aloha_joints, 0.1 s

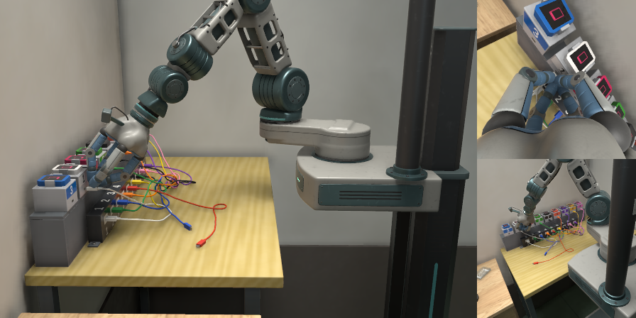R joints 17 -61 20 120 16 2 114, 628 223 141, 60 21 -77, 26 -96 -6, 8, tips 0 -17 157, 6 0 156, 0 11 157, -8 0 156. Torso joints 592. Base. Camera 267 1257 479, 5 -96 -27, -100 -5 0
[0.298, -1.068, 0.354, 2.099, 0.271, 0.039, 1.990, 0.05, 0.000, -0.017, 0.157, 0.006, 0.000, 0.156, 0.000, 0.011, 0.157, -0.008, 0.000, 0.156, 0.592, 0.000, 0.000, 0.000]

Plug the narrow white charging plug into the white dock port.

[0.294, -1.063, 0.364, 2.090, 0.279, 0.034, 1.988, 0.00, 0.000, 0.007, 0.143, -0.024, 0.000, 0.131, 0.000, -0.024, 0.132, 0.023, 0.000, 0.132, 0.592, 0.000, 0.000, 0.000]
